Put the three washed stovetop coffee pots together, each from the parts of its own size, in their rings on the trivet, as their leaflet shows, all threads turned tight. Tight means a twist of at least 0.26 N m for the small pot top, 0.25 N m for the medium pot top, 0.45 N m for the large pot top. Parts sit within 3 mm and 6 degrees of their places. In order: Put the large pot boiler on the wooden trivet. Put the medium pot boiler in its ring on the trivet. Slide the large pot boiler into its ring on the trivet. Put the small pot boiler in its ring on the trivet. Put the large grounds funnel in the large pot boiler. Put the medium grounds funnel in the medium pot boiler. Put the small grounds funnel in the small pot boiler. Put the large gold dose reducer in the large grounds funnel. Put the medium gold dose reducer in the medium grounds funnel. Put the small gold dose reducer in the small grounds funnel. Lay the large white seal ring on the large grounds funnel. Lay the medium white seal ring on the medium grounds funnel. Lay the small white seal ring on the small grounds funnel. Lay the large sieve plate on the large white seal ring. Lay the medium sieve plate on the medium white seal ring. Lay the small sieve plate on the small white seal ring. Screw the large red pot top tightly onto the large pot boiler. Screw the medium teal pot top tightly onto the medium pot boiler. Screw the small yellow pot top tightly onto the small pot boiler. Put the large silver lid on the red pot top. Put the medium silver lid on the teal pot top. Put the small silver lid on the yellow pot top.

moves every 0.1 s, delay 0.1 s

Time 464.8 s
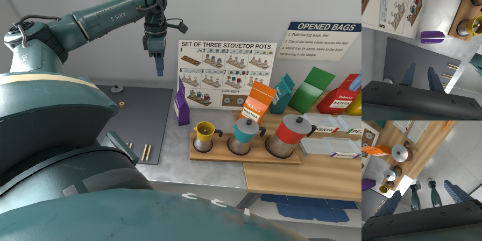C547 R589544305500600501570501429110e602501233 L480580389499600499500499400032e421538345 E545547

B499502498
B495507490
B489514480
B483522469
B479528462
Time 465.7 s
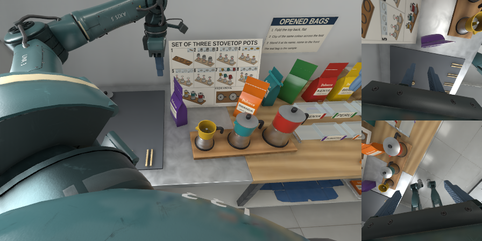C547 R589544305500600501570501429110e602501233 L480580389499600499500499400032e421538345 E545547

B479529460
B483524467
B488516477
B493508488
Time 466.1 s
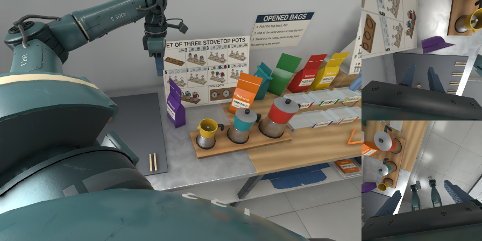C547 R589544305500600501570501429110e602501232 L480580389499600499500499400032e421538346 E545547

hold
hold
hold
hold
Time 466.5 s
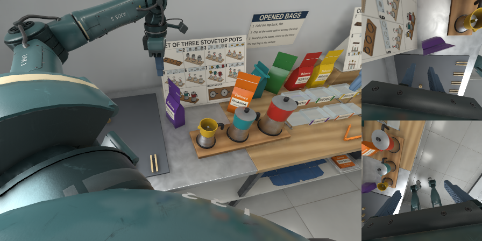C547 R589544305500600501570501429110e602501233 L480580389499600499500499400032e421538345 E545547

hold
L492496501
L482494503
L467500505
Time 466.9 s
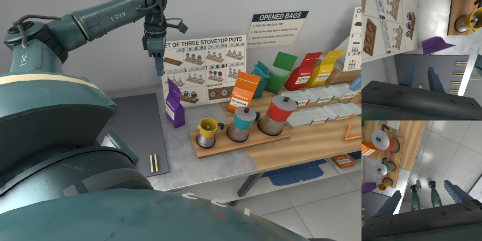C547 R589544305500600501570501429110e602501233 L478579389499600499500499400032e420538345 E545547

L455508507
L449515508
L449518509
L449520508
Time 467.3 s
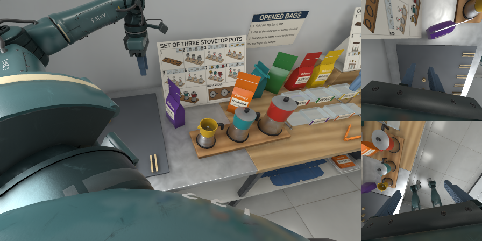C547 R589544305500600501570501429110e602501233 L459583392500600499500499400032e409538336 E545547

L449521508
L449523508
L450524508501500500500
L450524508
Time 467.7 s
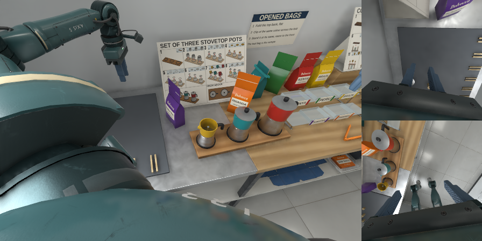C547 R589544305500600501570501429110e602501233 L440591395500600499500499400032e403538330 E545547

L451525508e493502492
L452526508e496502496
L452527508e499501499
L453528508501500501500e501501503
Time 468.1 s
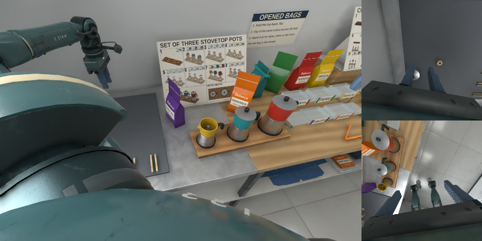C547 R589544305500600501570501429110e602501233 L418601398500600499500499400032e400538326 E545547

L454530507e504503507
L461529507e509504511
L468527505
L479521504
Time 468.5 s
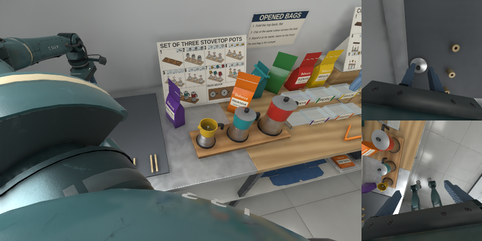C547 R589544305500600501570501429110e602501233 L398616402500600500500500400032e404539331 E545547

L488515502
L496508501
L499503500
hold
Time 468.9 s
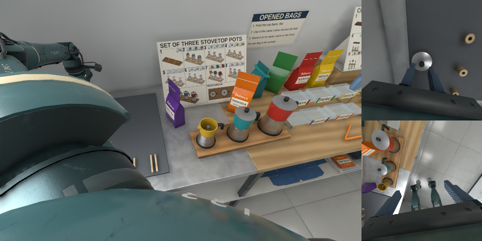C547 R589544305500600501570501429110e602501233 L393621403500600500500500400032e406540333 E545547

hold
L500509500
L500517500
L500517500
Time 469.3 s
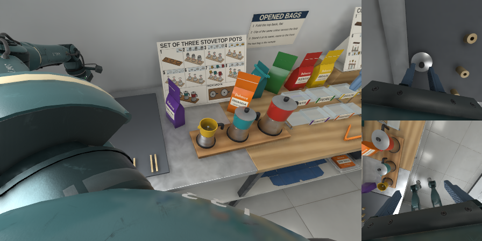C547 R589544305500600501570501429110e602501233 L393625402500600500500500400032e407541334 E545547

L500512500
L500506500
hold
hold
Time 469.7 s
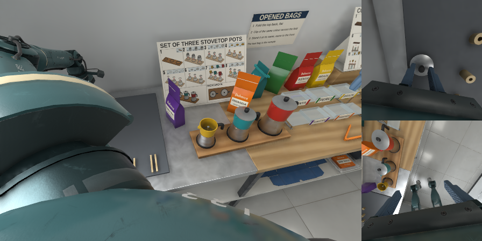C547 R589544305500600501570501429110e602501233 L393628402500600500500500400032e408542336 E545547

L500500500500500500468
hold
hold
hold
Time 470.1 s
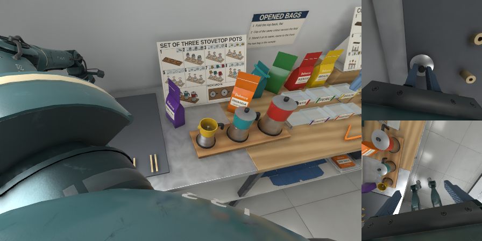C547 R589544305500600501570501429110e602501233 L393628402500600500500500400015e408542336 E545547

hold
hold
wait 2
L502492498
L505483495
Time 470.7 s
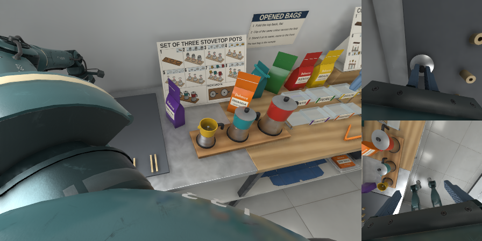C547 R589544305500600501570501429110e602501233 L393628402500600500500500400014e408542336 E545547

L516479486
L527479476
L535479471e475493468
L539481469e481495472
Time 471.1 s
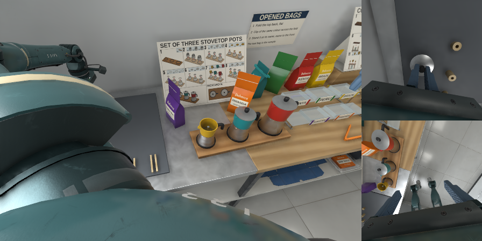C547 R589544305500600501570501429110e602501233 L401619395499600501500501400014e400538326 E545547

L541484470499500499500e487496479
L542486470
L543487470
L544488471
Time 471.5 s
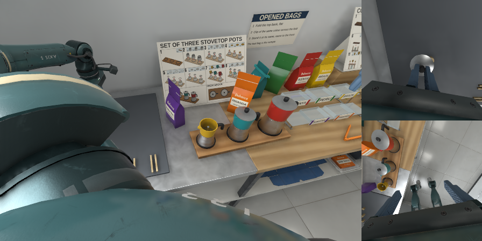C547 R589544305500600500570501429110e602501233 L419612382499600501500501400014e394536316 E545547

L545488473499500499500
L546489474e499501499
L546489475e503504506
L547489476e505503510
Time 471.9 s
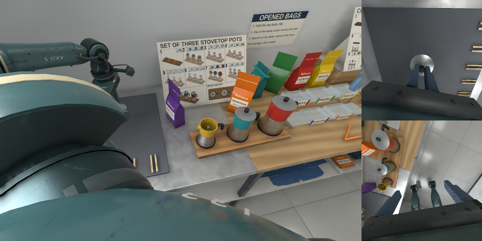C547 R589544305500600501570501429110e602501233 L438607371499600500500500400014e392534314 E545547

L548490478e508502515
L549490479e512505521
L549490481499500499500
L549490482
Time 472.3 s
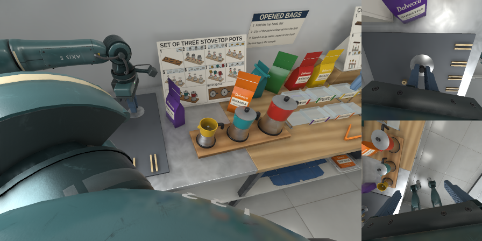C547 R589543305500600501570501429110e602501233 L458602362499600500500500400014e396535320 E545547

L550492483
L551492485
L551493486
L551493487
